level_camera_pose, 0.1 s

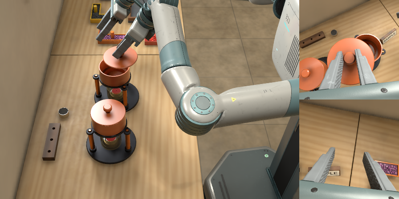R -195 981 1284, -58 82 -3, -5 0 100, 64. L -93 822 978, -52 84 17, 31 0 95, 27. Base. Camera 1122, 1 73 68, 100 -1 0
R451745571442582497495500600064 L477705495448584517531500595027 B500500500

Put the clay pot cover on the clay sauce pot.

L471710508448583517532501595021
